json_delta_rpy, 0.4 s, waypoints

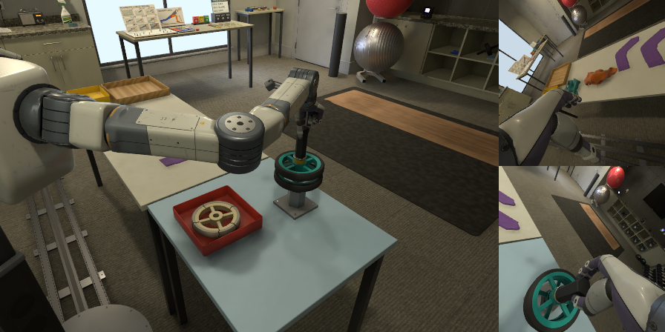R 592 -575 306, -1 0 -100, 100 -3 -1, 27, tips 15 25 124, 24 68 125, 6 67 125, -9 40 60, -21 39 54. L 404 477 397, 0 0 -100, -100 0 0, 96, tips 15 12 123, 21 -106 124, 4 -106 125, -13 -107 122, -28 -104 102. Base. Camera -328 -791 765, 77 34 -54, 40 -92 0

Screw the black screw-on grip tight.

{"right": {"position": {"x": 0.3, "y": 0.4, "z": 0.0}, "rotation": {"roll": 0.0, "pitch": -0.1, "yaw": -44.8}, "grip": 0.13, "thumb": {"thumb_x": 1.7, "thumb_y": 11.7, "thumb_z": -2.9}, "index": {"index_x": -1.0, "index_y": -8.0, "index_z": -2.0}, "middle": {"middle_x": -0.1, "middle_y": -6.0, "middle_z": -1.9}, "ring": {"ring_x": -1.0, "ring_y": 1.2, "ring_z": -3.3}, "little": {"little_x": -0.2, "little_y": 1.7, "little_z": -2.3}}, "left": {"position": {"x": 0.0, "y": 0.1, "z": 0.0}}}
